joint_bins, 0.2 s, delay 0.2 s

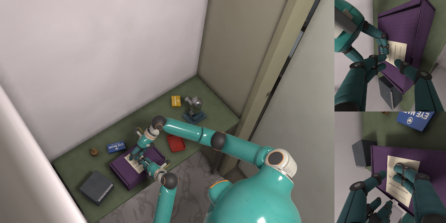R joints 67 14 -24 64 64 -77 125, 589 64 98, 12 64 -76, 6 -77 -64, 14, tips 0 -17 146, 12 16 147, -12 14 146. L joints 39 16 -31 120 -2 -93 39, 516 64 119, 76 -9 -64, -64 7 -77, 17, tips 0 18 145, 12 -16 146, -12 -16 146. Torso joints 471. Base. Camera 13 509 1660, 34 -41 -85, -73 -68 3

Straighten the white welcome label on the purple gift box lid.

131 127 129 120 128 129 124 55 128 128 128 128 127 127 128 128 128 124 134 135 142 134 121 124 100 128 128 128 128 128 128 128 128 128 128 128 128 128
